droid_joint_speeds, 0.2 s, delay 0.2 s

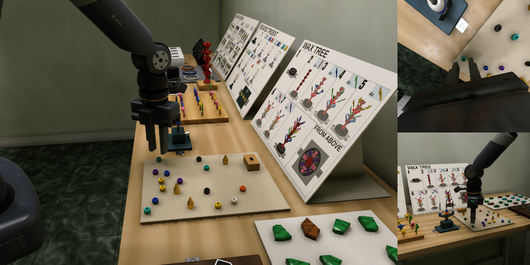R joints 0 38 100 0 41 -23, 464 0 50, 0 0 -100, 40 -92 0, 24. Torso joints 546. Base. Camera 102 -608 420, 57 70 -43, 77 -63 -1

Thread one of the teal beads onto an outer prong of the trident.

[0.00, 0.01, 0.00, 0.00, 0.00, 0.00, 0.78, 0.000, 0.000, 0.000, 0.00]
